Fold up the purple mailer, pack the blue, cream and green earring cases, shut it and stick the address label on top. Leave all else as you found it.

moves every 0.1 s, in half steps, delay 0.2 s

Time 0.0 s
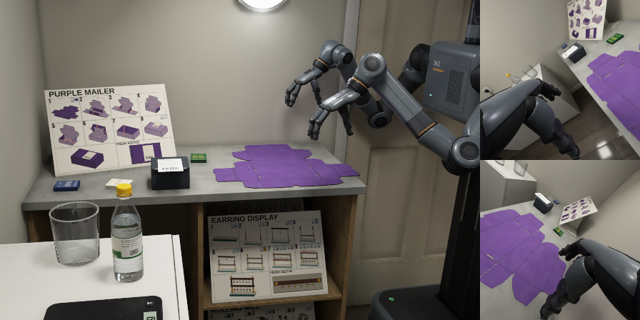C519 R566605715500600500402500480096t517487622i529606624m506607625r482607621e646622743 L572603601500600501598499520096t517513622i529394623m506393625r482393621e659609573

hold
R500496500 L500496500
R500488500e500488500 L500488500e500488500
R500474500e502474499 L500474500e502474499
R500464500e502462499 L502464499e502462499
R502454499e498458501 L502454499e498458501
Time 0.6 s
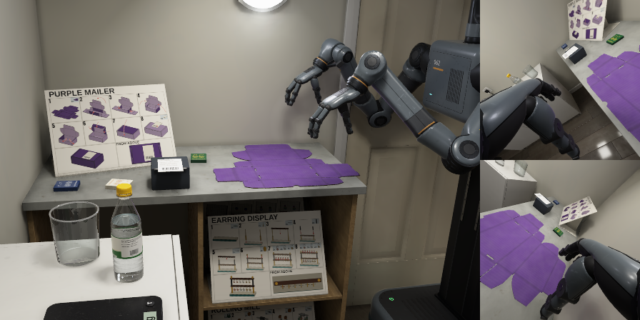C519 R566602715500600500402500480096t517487622i529606624m506607625r482607621e646619743 L571600601500600501598499520096t517513622i529394623m506393625r482393621e658606573

R502446499e492454500 L500446500e494454500
R500450500e494456500 L500452500e496456499
R500460500e500460500 L500460500e500460500
R500462500e502460499 L500460500e500460500
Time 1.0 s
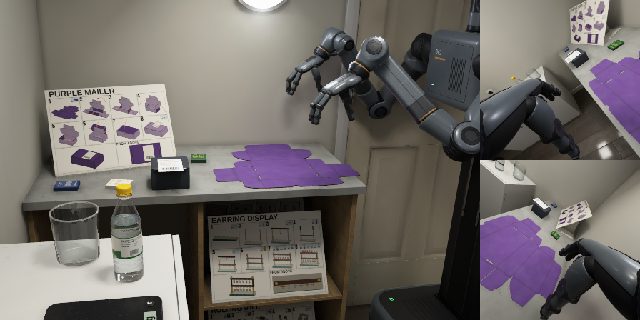C519 R566591715500600500402500480096t517487622i529606624m506607625r482607621e645609743 L572589601500600501598500520096t517513622i529394623m506393625r482393621e658597573

R500460500e500460500 L500458500e500460500
R500462500e502460499 L500462500e502462499
R500460500e502460499 L500462500e502460499
R500458500e500458500 L500458500e500458500
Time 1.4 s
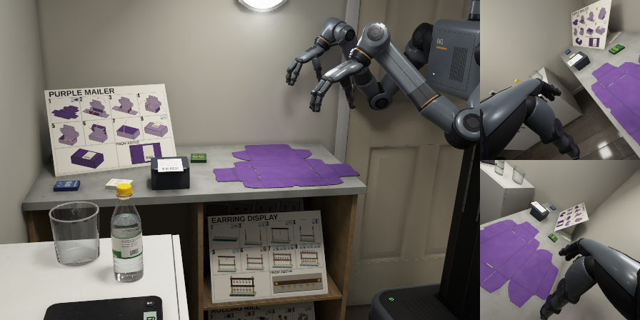C519 R566582715500600500402500480096t517487622i529606624m506607625r482607621e645601742 L572580601500600501598500520096t517513622i529394623m506393625r482393621e658588573

R502458499e500458500 L502458499e500458500
R502458499e500458500 L502458499e500460500
R500458500e500460500 L500458500e500460500
R500460500e500460500 L500460500e500460500
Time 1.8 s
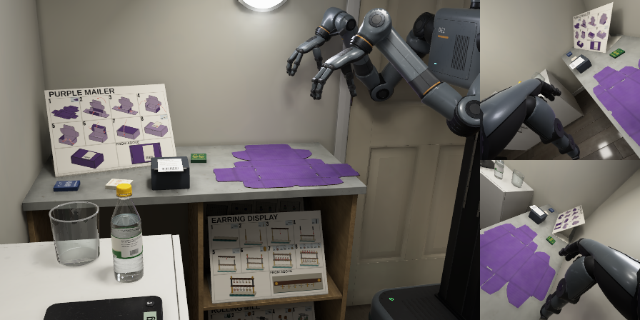C519 R566573715500600500402500480096t517487622i529606624m506607625r482607621e645591742 L572571601500600501598499520096t517513622i529394623m506393625r482393621e658579573

R500462500e502462501 L500462500e502462499
R500466500e504462501 L500466500e504462499
R500474500e511464501 L500474500e508466500
R502486499e509478502 L500486500e506480500
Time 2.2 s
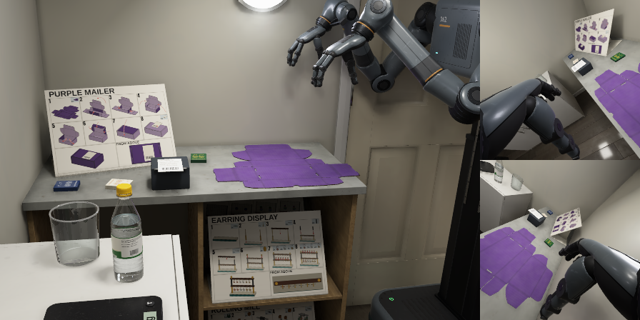C519 R566565715500600500402500480096t517487622i529606624m506607625r482607621e645583743 L572562601500600501598500520096t517513622i529394623m506393625r482393621e658570573

Re502494501
hold
hold
R498498501 L500498500
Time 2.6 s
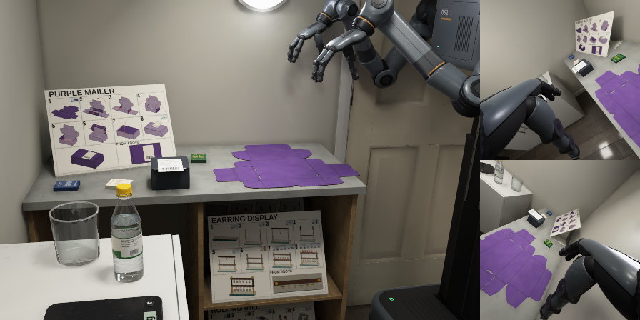C519 R566563715500600500402500480096t517487622i529606623m506607625r482607621e646580743 L572561601500600501598499520096t517513622i529394623m506393625r482393621e659568573

hold
B500500502
B500500509
B500500519
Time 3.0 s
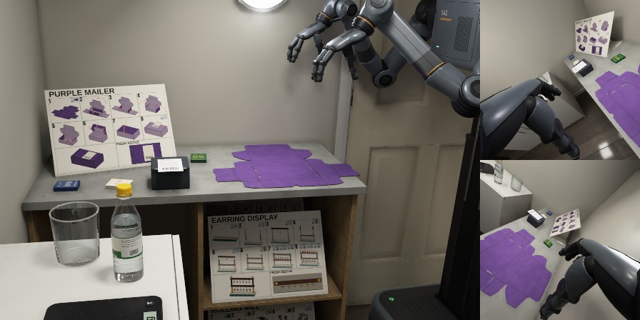C519 R566563715500600500402500480096t517487622i529606623m506607625r482607621e646580743 L572561601500600501598499521096t517513622i529394623m506393625r482393621e659568573

B500500531
L501500496 B500500540
R501498496 B500500548
R501498496 L503498495 B500500555
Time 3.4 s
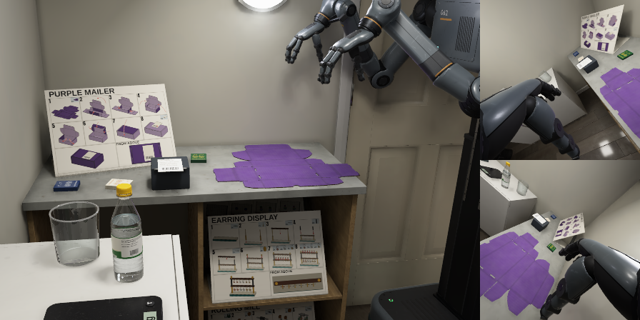C519 R562563703500600500404500472096t517487622i529606623m506607625r482607621e640580737 L577561590500600500596499529096t517513622i529394623m506393625r482393621e667568569

B500500562
B500500568
R501498498 L502500499 B500500573
B500500577
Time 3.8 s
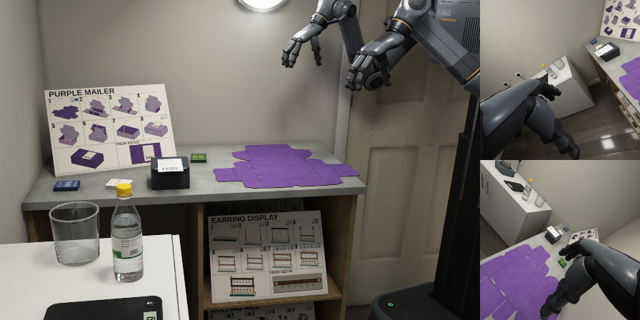C519 R558563676500600500411500455096t517487622i529606623m506607625r482607621e628580724 L594561568500600501589499545096t517513622i529394623m506393625r482393621e685567563

B500500580
B500500581
B500500581
B500500579
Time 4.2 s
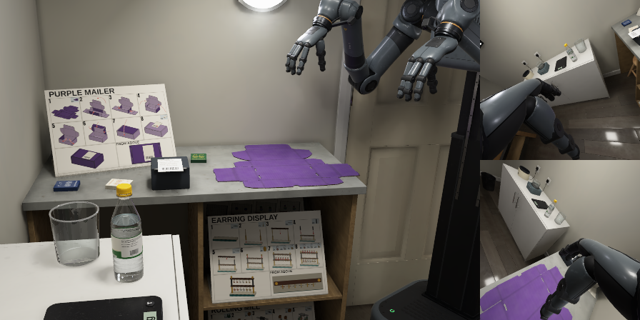C519 R561563640500600500424500435096t517487622i529606623m506607625r482607621e617580703 L621561543500600501576499565096t517513622i529394623m506393625r482393621e711568561

B500500577
B500500573
B500500568
B500500561
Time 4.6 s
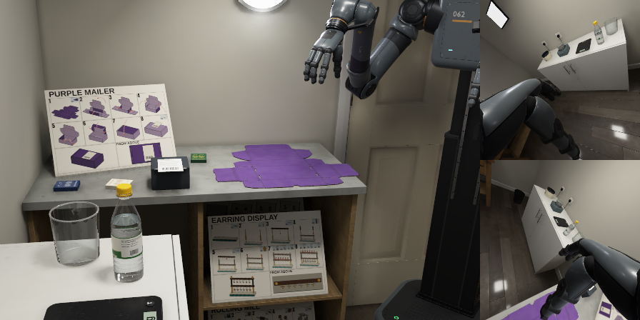C519 R571563606500600500441500419096t517487622i529606623m506607625r482607621e611580681 L652561526500600501559499581096t517513622i529394623m506393625r482393621e735568564

R499500502 B500500554
B500500546
B500500538
R499500502 L496500501 B500500528
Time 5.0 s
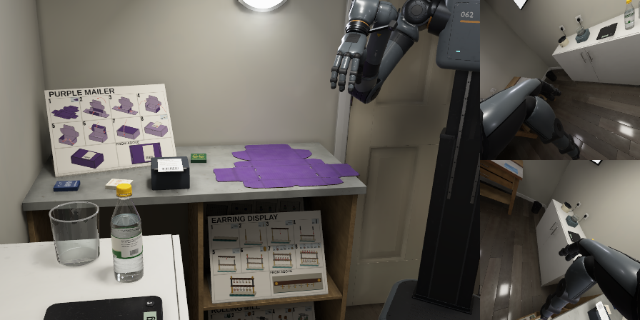C519 R583563584500600500456500410096t517487622i529606623m506607625r482607621e610580664 L677561519500600501544499590096t517513622i529394623m506393625r482393621e752568570

R499500502 B500500519
B500500509
R497500503 L497498503 B502500501
B507500496
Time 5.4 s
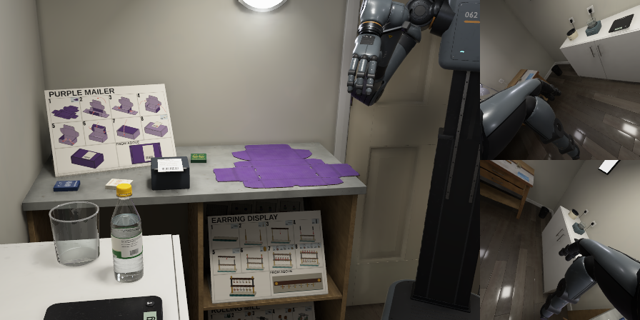C519 R589563576500600500461500408096t517487622i529606623m506607625r482607621e610580658 L686561517500600501538499592096t517513622i529394623m506393625r482393621e758568573

B513500493
B519500491
L498504492 B524500489
B530500488
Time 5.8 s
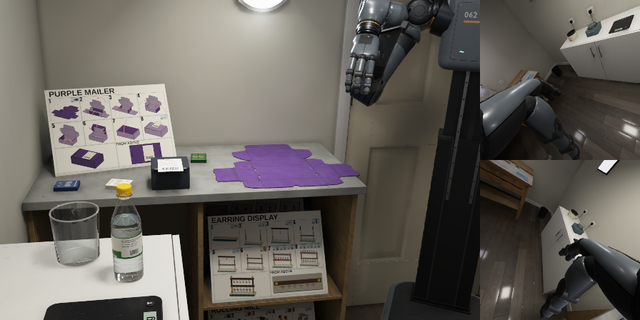C519 R585563575500600500460500408096t517487622i529606623m506607625r482607621e608580655 L682560514500600500540500592096t517513622i529394623m506393625r482393621e755568568

B536500485
B541499483
B545499480
B550499480
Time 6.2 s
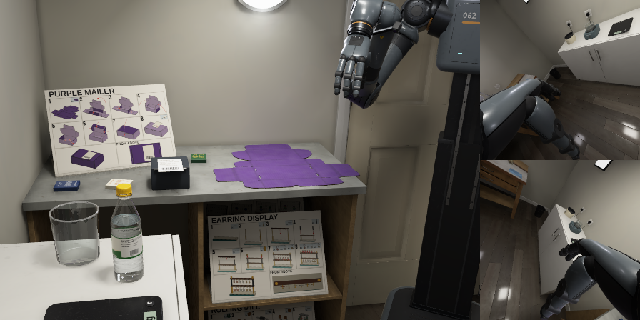C519 R575563566500600500456500410096t517487622i529606623m506607625r482607621e602580646 L669560501500600501544500590096t517513622i529394623m506393625r482393621e744568552

B554499480
B558499478
B561499476
L498500499 B564498474
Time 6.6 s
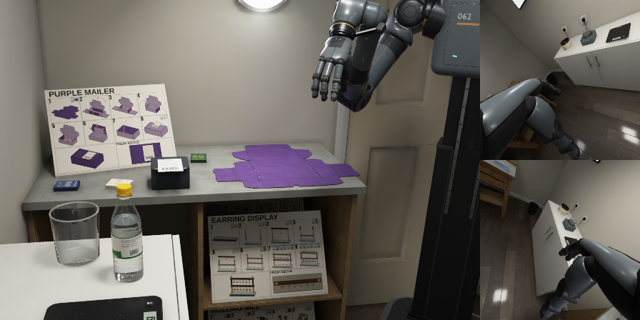C519 R559563553500600500450500413096t517487622i529606623m506607625r482607621e591580631 L649561482500600501549500587096t517513622i529394623m506393625r482393621e727568528

B566498472
R496502501 B568498473
B569498475
B570498473
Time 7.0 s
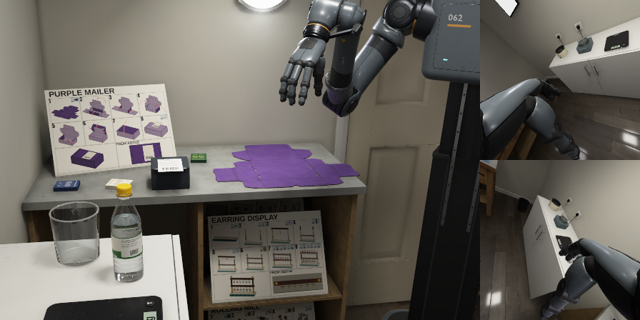C519 R538563539500600500443500418096t517487622i529606623m506607625r482607621e577580615 L621561461500600501556499583096t517513622i529394623m506393625r482393621e703567501

B570498473
B570498473
B568498473
B567498474
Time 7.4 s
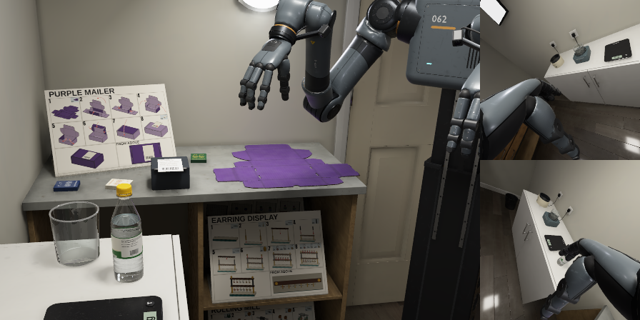C519 R515563526500600500436500423096t517487622i529606623m506607625r482607621e560580598 L591561441500600501563499578096t517513622i529394623m506393625r482393621e676567474

B566498475
B563498476
B560498477
B557499479
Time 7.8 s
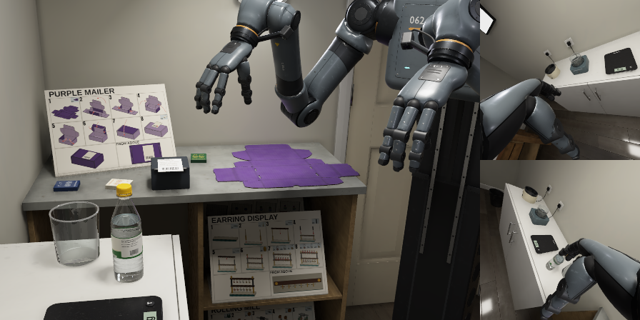C519 R492563516500600500430500428096t517487622i529606623m506607625r482607621e542580584 L561561425500600501569499572096t517513622i529394623m506393625r482393621e649567451

B553499480
B549499480
B545499481
R502498501 B539499485
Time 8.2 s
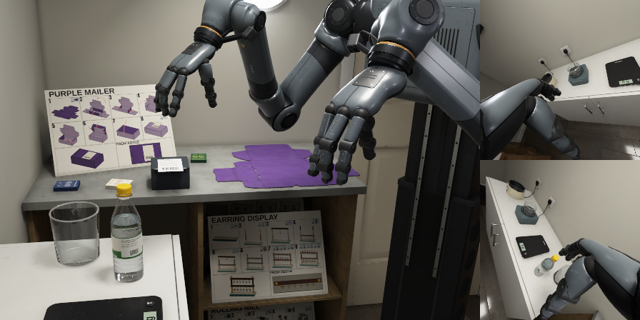C519 R473563509500600500426500433096t517487622i529606623m506607625r482607621e528580573 L535561413500600501574499567096t517513622i529394623m506393625r482393621e625567434

B534499487
L505498503 B529499490
B523500492
B517500495
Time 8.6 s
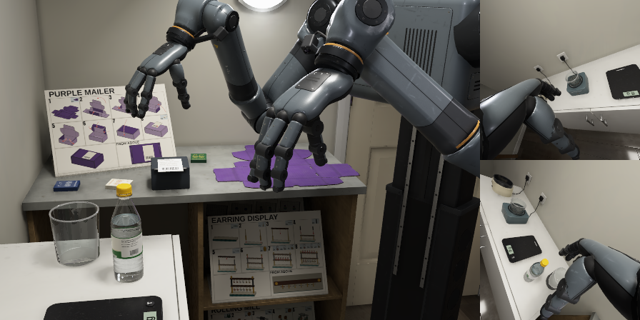C519 R460563505501600500423500436096t517487622i529606623m506607625r482607621e517580567 L518561407500600501577499564096t517513622i529394623m506393625r482393621e608567423

B511500495
B505500496
B501500495
B500500492
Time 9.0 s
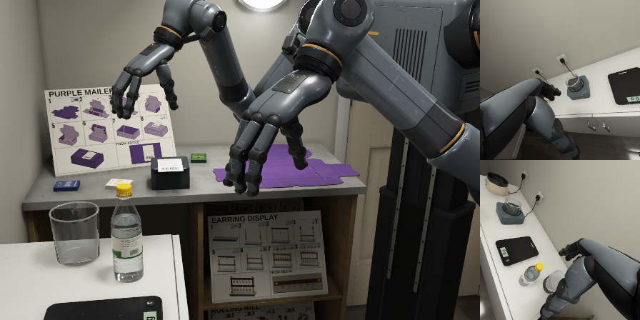C519 R455563502501600500422500437096t517487622i529606623m506607625r482607621e514580564 L513561404500600501577499563096t517513622i529394623m506393625r482393621e603567420

B500500486
B500500480
B500500475
R497500503 L496500501 B500500471
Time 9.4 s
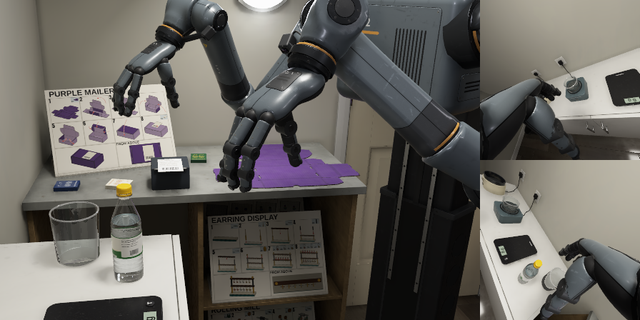C519 R455563508500600500420500440096t517487622i529606623m506607625r482607621e515580568 L510561408500600501579500561096t517513622i529394623m506393625r482393621e600568420

B500500466
B500500461
R502500501 B500500456
B500500452
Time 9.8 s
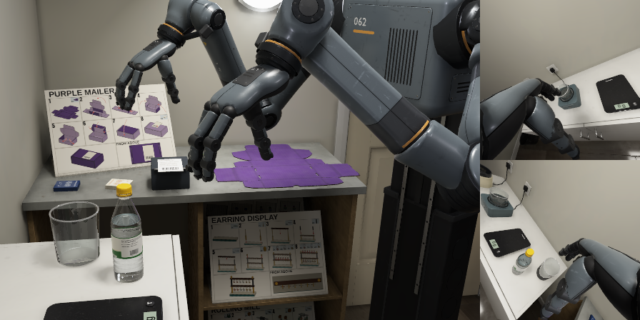C519 R454563523500600500414500448096t517487622i529606623m506607625r482607621e520580576 L497561418500600501585499552096t517513622i529394623m506393625r482393621e589567421

B500500447
B500500443
R501500502 L501500502 B500500438
B500500435
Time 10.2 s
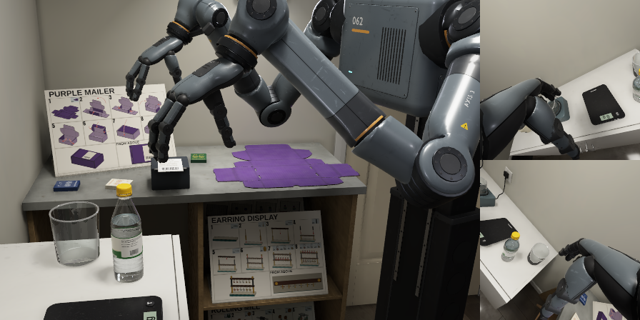C519 R455563547500600500407500462096t517487622i529606623m506607625r482607621e529580589 L482561436500600501592499538096t517513622i529394623m506393625r482393621e572567424

B500500431
L501498502 B500500428
R501500502 B500500425
B500500422
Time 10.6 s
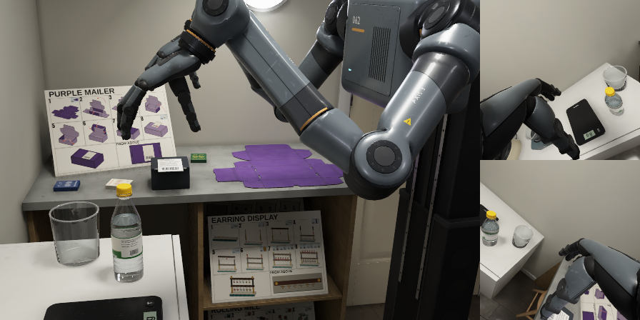C519 R463563577500600500402500482096t517487622i529606623m506607625r482607621e543580603 L466561463500600501598499518096t517513622i529394623m506393625r482393621e552567433

L501500502 B499500420
B499500417
B500499416
B500500414
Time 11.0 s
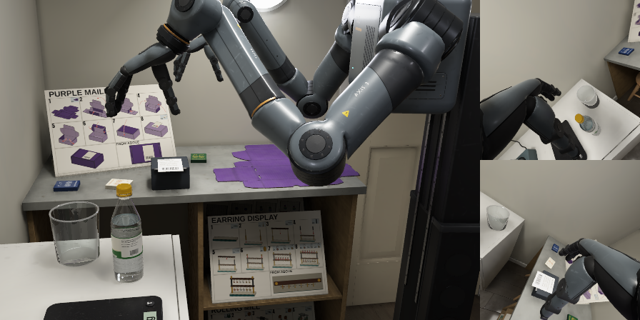C519 R479563610500600500400500506096t517487622i529606623m506607625r482607621e564580615 L455561498501600500600499494096t517513622i529394623m506393625r482393621e531567448

B500500415
B500500414
R502498499 B500500414
B500499413
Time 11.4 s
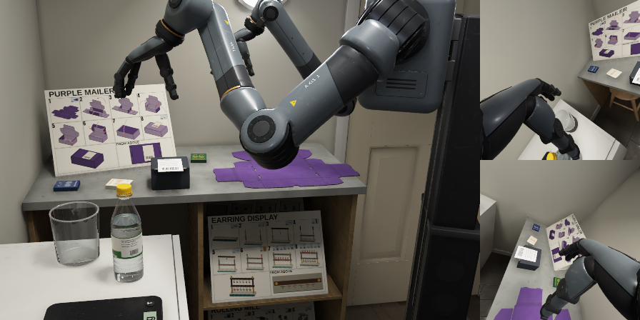C519 R505563639500600500405500532096t517487622i529606623m506607625r482607621e588580623 L453561538501600500595499469096t517513622i529394623m506393625r482393621e514567469

B500499415
B500499416
B499499418
B499499419
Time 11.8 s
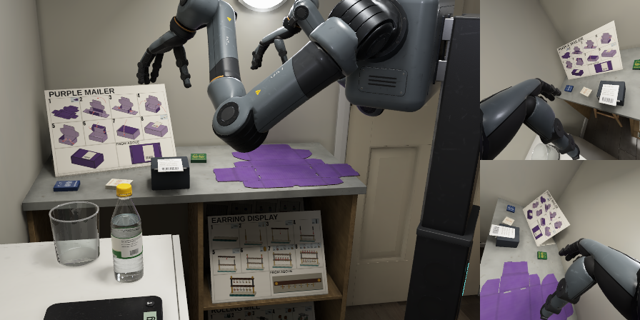C519 R537563660500600499416500555096t517487622i529606623m506607625r482607621e613580623 L461561576501600500584499446096t517513622i529394623m506393625r482393621e502567495

B500499421
B500499423
B500499427
B500499430
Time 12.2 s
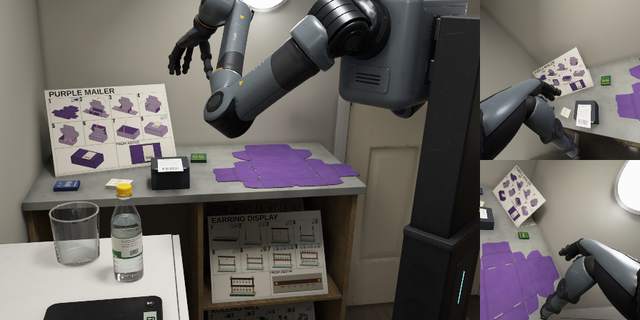C519 R571563672500600500432500573096t517487622i529606623m506607625r482607621e636580618 L477561609501600500568499427096t517513622i529394623m506393625r482393621e497567520

B500499434
B499499438
B499499442
L499500496 B499499445
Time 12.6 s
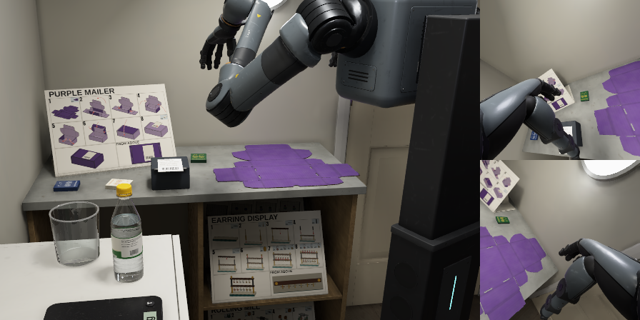C519 R601563676500600500448500586096t517487622i529606623m506607625r482607621e654580610 L496561633501600500552499415096t517513622i529394623m506393625r482393621e498567541

R498500499 B500499450
B500499455
L498500501 B499499461
B499499466
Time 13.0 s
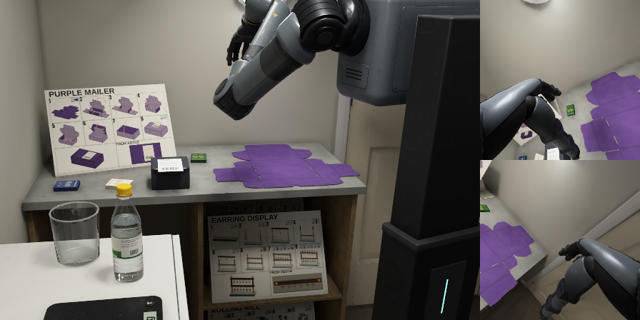C519 R625563674500600500462500593096t517487622i529606623m506607625r482607621e666580601 L514561648501600500538499408096t517513622i529394623m506393625r482393621e502568557

B500499470
B500499475
R498500501 B499499481
L498500501 B499499487
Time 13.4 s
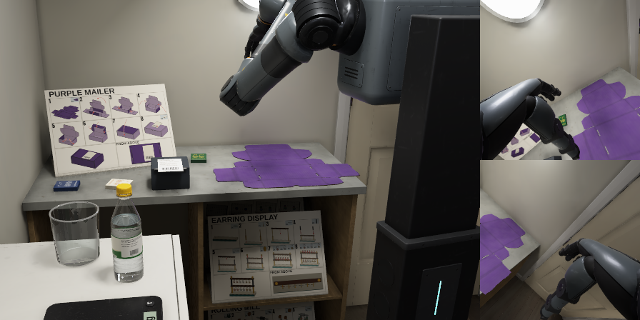C519 R638563672500600500471500596096t517487622i529606623m506607625r482607621e673580595 L525561656501600500529499404096t517513622i529394623m506393625r482393621e505567567

R496498499 L495500497 B500499492
hold
hold
B500500500
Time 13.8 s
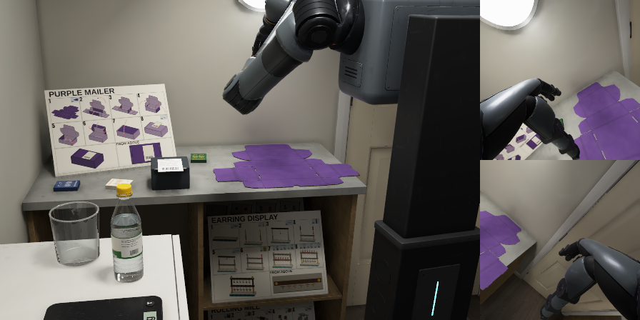C519 R642563671500600500474500597096t517487622i529606623m506607625r482607621e675580593 L529561658501600500527499404096t517513622i529394623m506393625r482393621e506568569

Lm500503500
Lm500519498r501513502
Lm500547484r504545493
Li500501500m500557461r505561469
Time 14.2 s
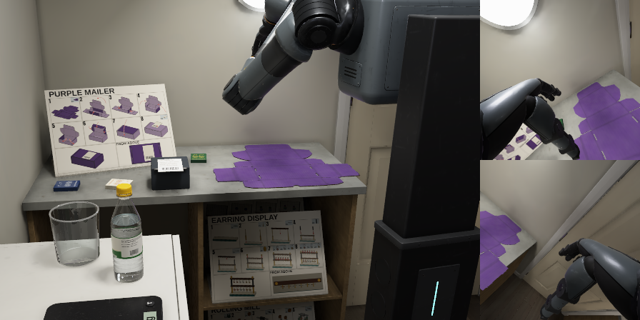C519 R642563671500600500474500597096t517487622i529606623m506607625r482607621e675580593 L529561658501600500527499404096t517513622i529394623m506398624r482395621e506568569

Lm500542455r504550451
Lm500518466r501524454
Lr500506474
Lm500501495
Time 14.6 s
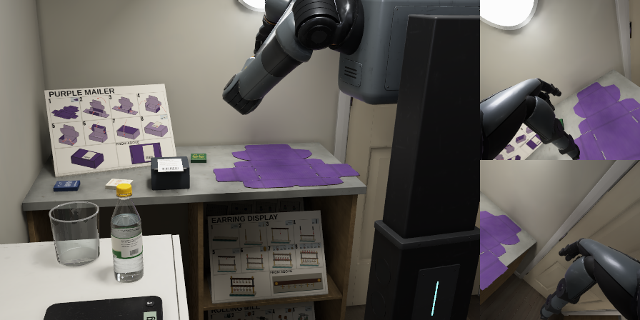C519 R642563671500600500474500597096t517487622i529606623m506607625r482607621e675580593 L529561658501600500527499404071t517513622i529395624m506455580r487459578e506568569

Lr500500496
Rm500497500 Lr500500498
Rm500480498r501487501
Rm500453484r503461495
Ri500499500m500443461r505439469
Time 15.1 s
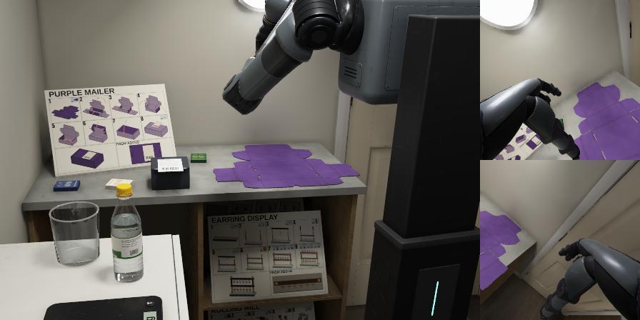C519 R642563671500600500474500597096t517487622i529606623m506605625r482607621e675580593 L529561658501600500527499404071t517513622i529395624m506456575r487460567e506568569

Rm500458455r504447452
Rm500482466r501473452
Rr500494472
Rr500500490
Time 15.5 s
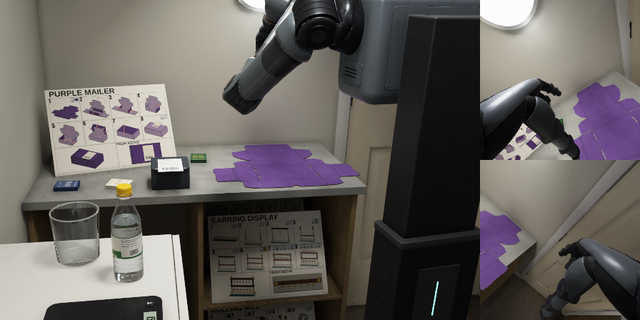C519 R642563671500600500474500597071t517487622i529605624m506545584r487542585e675580593 L529561658501600500527499404071t517513622i529395624m506456575r487460567e506568569

Rm500500498r500500497
R487506498505500496500m500500499 L491510498498506501500
R467516493512498492500 L480522498499512502500
R445530490517496487500 L464540498497520505500
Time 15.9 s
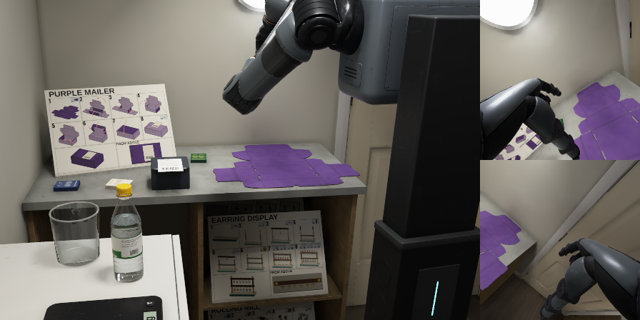C519 R642563671500600500474500597071t517487622i529605624m506544575r487540567e675580592 L529561658501600499526499403071t517513622i529395624m506456575r487460567e506568569

R425540487523496480500 L453556497495528506500
R413550489525494478500 L448568499495532506500
R409556490525492478500 L448574501493536506500
R412564493523490480500 L453580504493536506500
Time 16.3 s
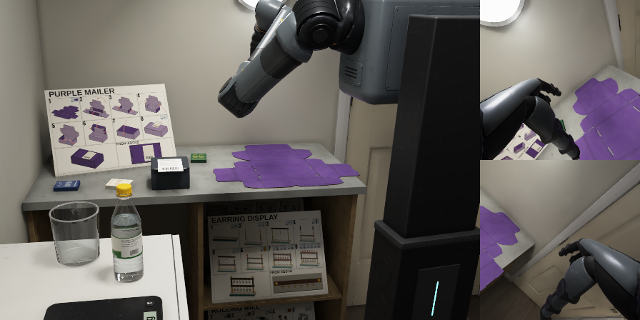C519 R629570669512598515471489595071t517487622i529605624m506544575r487540567e676582587 L520571657497600497509497400071t517513622i529395624m506456575r487460567e501569561

R415568496521488481500 L458584506495536506500
R424576498516484485500 L462588507495536506500
R434582503509482489500 L467590508493534506500
R452586508498478494500 L468590503494534508500
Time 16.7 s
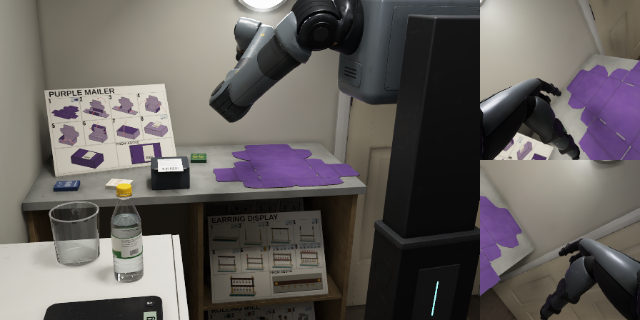C519 R610584669526591532460479590071t517487622i529605624m506544575r487540567e674584586 L510589658491599494482493402071t517513622i529395624m506456575r487460567e498569555

R472588511489474497500 L465588500496536507500
R489582512482472501500 L460584498495536506500
R500570513476474503500 L455584497493536506500
R507558515472474504500e523480522 L450584500494534508500
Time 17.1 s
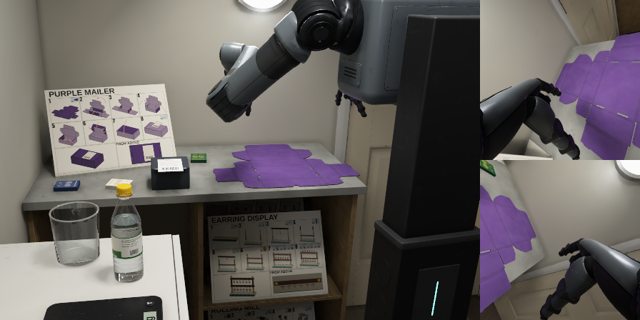C519 R601603671525591534444484582071t517487622i529605624m506544575r487540567e675584585 L502609659484599493457487411071t517513622i529395624m506456575r487460567e496568554

R508552514472474504500 L449586505496532507500
R512550517472476504500 L457588504497528505500
R514552519471476502500 L470588505497520503500
R516552520471476502500 L482580503499510502500
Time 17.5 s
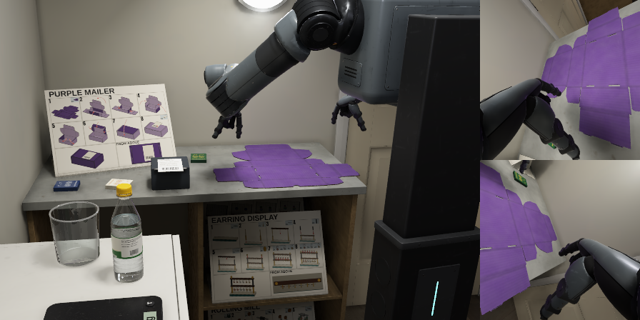C519 R602616673517597519430498571071t517487622i529605624m506544575r487540567e679579591 L491628659478597494437481424071t517513622i529395624m506456575r487460567e498566560

R517556522472476504500 L494568502501504502500
R515568521475480506500 L499552498
R513580517478484504500 L500538500
R507578510486490502500 L500526500
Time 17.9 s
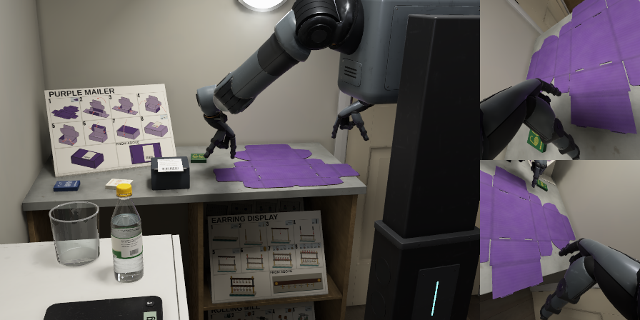C519 R605629677513599501418510556071t517487622i529605624m506544575r487540567e678575599 L488644660476597494432479430071t517513622i529395624m506456575r487460567e503567566

R503568503 L500516500
R500554500
R500538500
R498524501 L499504498
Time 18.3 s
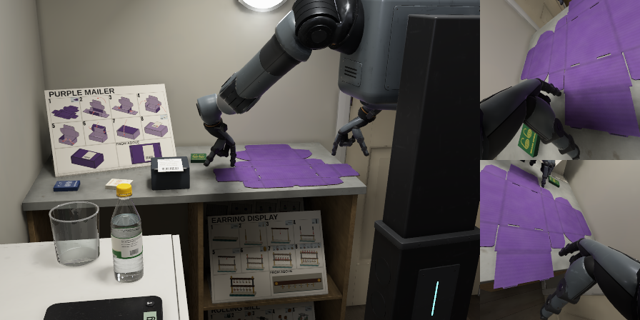C519 R606645679512599493415514550071t517487622i529605624m506544575r487540567e673575601 L488649660476597495432480429071t517513622i529395624m506456575r487460567e504567568

R500518500
hold
hold
hold
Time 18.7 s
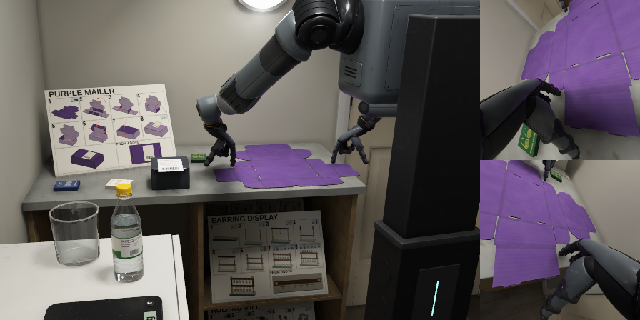C519 R606650679511599493415513550071t517487622i529605624m506544575r487540567e671576601 L488649660476597495432480429071t517513622i529395623m506456575r487460567e504567568

R503504495 L505504494
R507504488 L511502486i500501500
R520502471 L523504472i500502500
R535502456 L535504458i500503501
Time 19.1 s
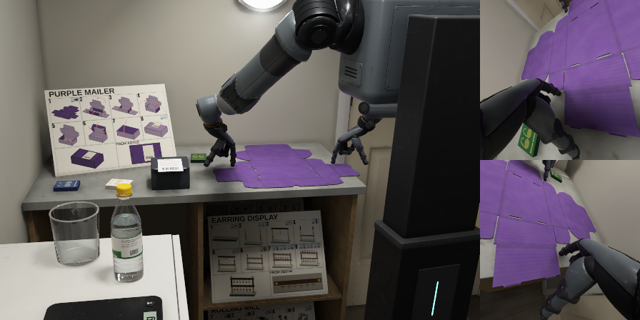C519 R607650678511599494415513551071t517487622i529606623m506544575r487540567e673576600 L488649659476597495432480429071t517513622i529395623m506456575r487460567e504568566

R548502450 L550504450499500502500i499505501
R558502449 L557504447i499507502
R563502452i500496501 L562504450i499506502
R564502456i499495501 L563506454i499507502
